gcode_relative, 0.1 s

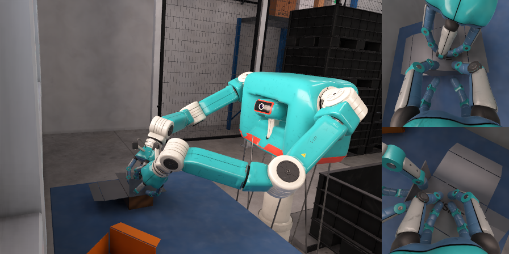R 616 33 69, 48 35 -80, -3 -91 -41, 17, tips 0 -15 123, 15 0 123, 0 16 124, -15 0 123. L 601 91 84, 26 -65 -71, -76 -59 27, 36, tips 0 25 123, 25 0 123, 0 -24 123, -24 0 123. Base. Camera 771 946 500, -34 -91 -24, -94 33 7

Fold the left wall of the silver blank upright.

T1 G91 G1 X0.0 Y0.0 Z0.0 A0.0 B0.0 C0.0 S33.2
T2 G91 G1 X-0.5 Y1.5 Z0.3 A0.0 B0.0 C0.0 S35.8
